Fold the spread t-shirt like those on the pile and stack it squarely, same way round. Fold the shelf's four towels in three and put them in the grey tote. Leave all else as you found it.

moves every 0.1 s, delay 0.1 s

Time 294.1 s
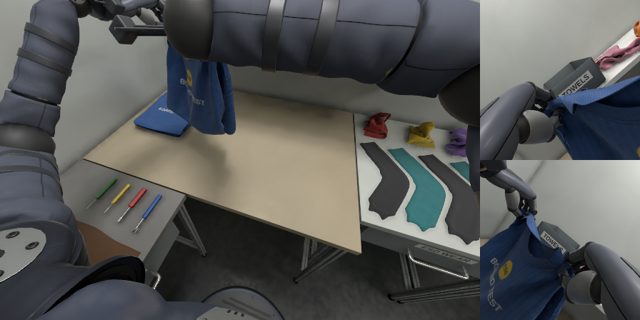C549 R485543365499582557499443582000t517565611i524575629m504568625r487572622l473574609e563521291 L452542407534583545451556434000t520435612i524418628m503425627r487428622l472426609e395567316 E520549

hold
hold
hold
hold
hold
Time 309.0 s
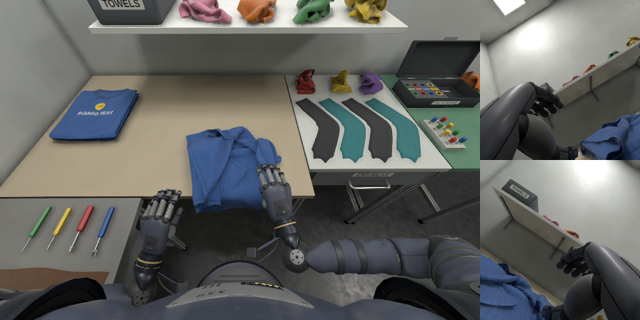C555 R517628322478548585487412546060t515509624i521584625m504585625r487585622l472587609e611610263 L456629304522531593493595470060t515491624i521415625m504416626r487415622l472413609e378600230 E500554

R482492534490495498500 L485484511495502501500
R482493531490495497500 L485485511494502501500
R482493527489495496500 L485485512494501502500
R481494524489495496500 L484485513495501502500
R480494523490496496500e486488529 L483486514495502502500
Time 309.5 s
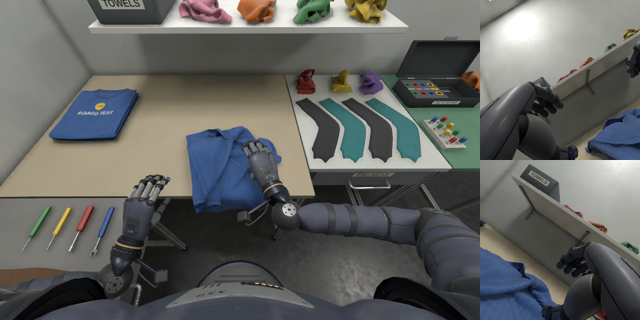C555 R509625338474563573478423559060t515509624i521584625m504585625r487585622l472587609e607606276 L449622309524540588489591461060t515491624i521415625m504416626r487415622l472413609e369585234 E500554

R479494522490497495500 L482487515494502502500
R477494521489496495500 L482487515494501501500
R476495521489496495500 L481488515494501501500
R475494520490496495500 L480489517495502502500
R474495519490497495500e475482529 L480490518495502502500
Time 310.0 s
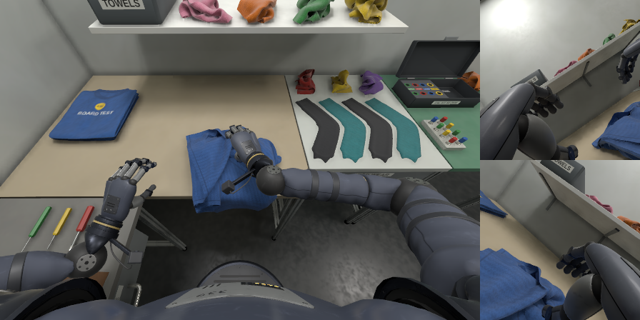C555 R495622351476580555466440572060t515509624i521584625m504585625r487585622l472587609e597600292 L438615318525551582484586451060t515491624i521415625m504416626r487415622l472413609e363567239 E500554

R473495519489497495500 L479491518494502502500
R471496518489496495500 L478492518494501502500
R470496516490496495500 L477493520494501502500
R470497515490496495500 L478494520494502502500
R472497513491497496500e469480518 L479495519495502501500
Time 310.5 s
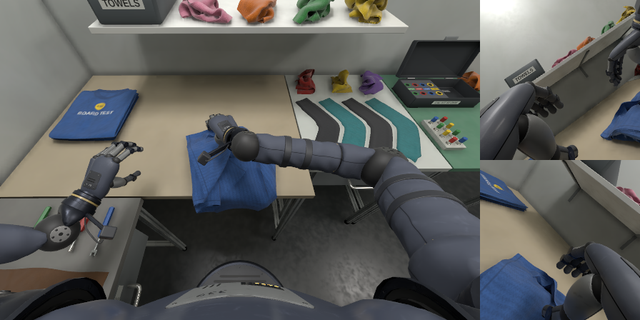C555 R480620360481591537456458580060t515509624i521584625m504585625r487585622l472587609e582590306 L427611328526561575479579443060t515491624i521415625m504416626r487415622l472413609e362549242 E500554

R475498510492497497500e472483514 L481497517496501501500
R481498507494498497500 L485498512497500501500
R487498504496499498500 L490499508498500501500
R494499501
R499500500 L500500501
